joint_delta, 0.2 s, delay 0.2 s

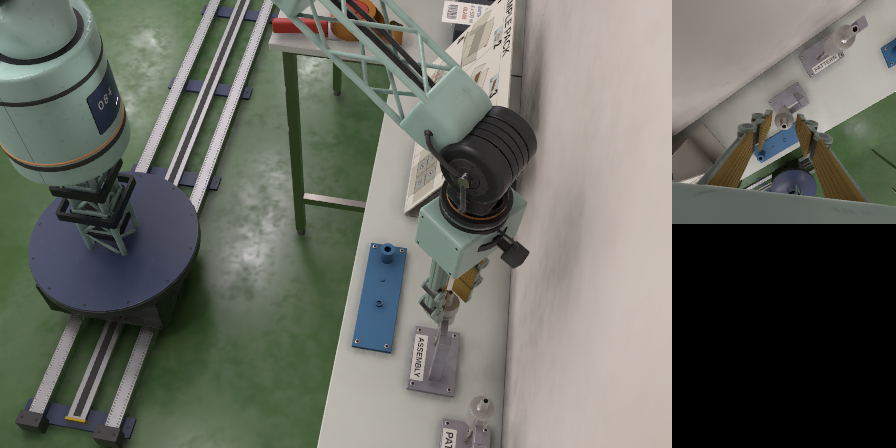R joints 28 56 58 0 66 -167, 923 -473 195, 0 0 -100, -66 -75 0, 48. Torso joints 174. Camera 850 -1036 1172, -10 56 -82, 98 18 0

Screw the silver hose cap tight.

R500500500500500500476
